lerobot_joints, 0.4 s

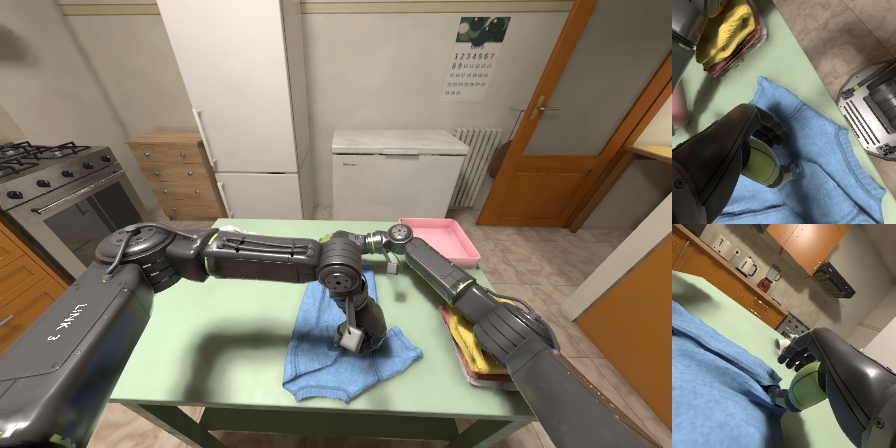R joints 60 16 -56 55 124 -59 -79, 573 44 838, 4 61 -79, 4 79 61, 36, tips 15 20 124, 21 71 125, 4 72 125, -12 72 122, -28 74 109. L joints 88 17 -92 111 85 -73 9, 342 -23 838, -4 38 -93, -9 92 38, 34, tips 15 -22 124, 21 -71 125, 4 -71 126, -12 -72 121, -28 -74 110. Torso joints 325. Base. Camera 111 1 1310, 81 2 -58, 2 -100 0
{"right_j1.pos": 59.5, "right_j2.pos": 15.9, "right_j3.pos": -56.0, "right_j4.pos": 55.1, "right_j5.pos": 123.9, "right_j6.pos": -58.6, "right_j7.pos": -79.5, "right_grip.pos": 37, "right_thumb_x.pos": 15.2, "right_thumb_y.pos": 20.5, "right_thumb_z.pos": 124.5, "right_index_x.pos": 20.9, "right_index_y.pos": 71.1, "right_index_z.pos": 125.5, "right_middle_x.pos": 4.0, "right_middle_y.pos": 71.7, "right_middle_z.pos": 125.3, "right_ring_x.pos": -12.4, "right_ring_y.pos": 71.8, "right_ring_z.pos": 121.7, "right_little_x.pos": -27.5, "right_little_y.pos": 74.3, "right_little_z.pos": 108.9, "left_j1.pos": 87.8, "left_j2.pos": 17.5, "left_j3.pos": -92.2, "left_j4.pos": 110.5, "left_j5.pos": 84.6, "left_j6.pos": -73.4, "left_j7.pos": 8.9, "left_grip.pos": 36, "left_thumb_x.pos": 15.3, "left_thumb_y.pos": -21.9, "left_thumb_z.pos": 124.3, "left_index_x.pos": 20.9, "left_index_y.pos": -71.3, "left_index_z.pos": 125.4, "left_middle_x.pos": 4.0, "left_middle_y.pos": -71.2, "left_middle_z.pos": 125.7, "left_ring_x.pos": -12.2, "left_ring_y.pos": -72.1, "left_ring_z.pos": 121.3, "left_little_x.pos": -27.9, "left_little_y.pos": -73.5, "left_little_z.pos": 109.6, "t1.pos": 325.4, "forward.pos": 0.0, "left.pos": 0.0, "turn_left.pos": 0.0}

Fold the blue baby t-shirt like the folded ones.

{"right_j1.pos": 59.9, "right_j2.pos": 16.5, "right_j3.pos": -56.3, "right_j4.pos": 55.9, "right_j5.pos": 123.5, "right_j6.pos": -58.6, "right_j7.pos": -78.5, "right_grip.pos": 35, "right_thumb_x.pos": 15.3, "right_thumb_y.pos": 22.5, "right_thumb_z.pos": 124.5, "right_index_x.pos": 21.0, "right_index_y.pos": 70.9, "right_index_z.pos": 125.0, "right_middle_x.pos": 3.9, "right_middle_y.pos": 71.6, "right_middle_z.pos": 125.4, "right_ring_x.pos": -12.4, "right_ring_y.pos": 71.5, "right_ring_z.pos": 121.2, "right_little_x.pos": -27.4, "right_little_y.pos": 74.4, "right_little_z.pos": 108.8, "left_j1.pos": 88.0, "left_j2.pos": 17.6, "left_j3.pos": -91.9, "left_j4.pos": 110.7, "left_j5.pos": 84.9, "left_j6.pos": -73.4, "left_j7.pos": 8.9, "left_grip.pos": 36, "left_thumb_x.pos": 15.3, "left_thumb_y.pos": -21.6, "left_thumb_z.pos": 124.5, "left_index_x.pos": 21.0, "left_index_y.pos": -71.2, "left_index_z.pos": 125.5, "left_middle_x.pos": 4.0, "left_middle_y.pos": -71.2, "left_middle_z.pos": 125.7, "left_ring_x.pos": -12.2, "left_ring_y.pos": -72.2, "left_ring_z.pos": 121.2, "left_little_x.pos": -27.9, "left_little_y.pos": -73.6, "left_little_z.pos": 109.6, "t1.pos": 325.4, "forward.pos": -0.1, "left.pos": 0.1, "turn_left.pos": 0.0}
